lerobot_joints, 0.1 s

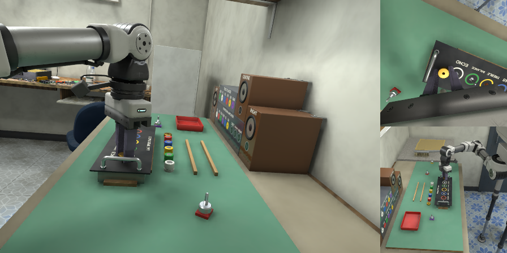R joints 85 95 -76 125 -78 99 -164, 594 -148 67, 0 -1 -100, -43 90 -1, 25. Torso joints 571. Base. Camera 579 -616 272, 29 92 -27, 95 -27 12
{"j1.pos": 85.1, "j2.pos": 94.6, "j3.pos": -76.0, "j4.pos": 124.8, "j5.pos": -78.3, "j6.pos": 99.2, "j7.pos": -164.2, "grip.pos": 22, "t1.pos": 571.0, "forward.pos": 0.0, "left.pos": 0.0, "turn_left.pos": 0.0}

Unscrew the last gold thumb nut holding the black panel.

{"j1.pos": 85.1, "j2.pos": 94.6, "j3.pos": -76.0, "j4.pos": 124.8, "j5.pos": -78.3, "j6.pos": 99.2, "j7.pos": -164.1, "grip.pos": 36, "t1.pos": 571.0, "forward.pos": -0.2, "left.pos": 0.0, "turn_left.pos": 0.0}
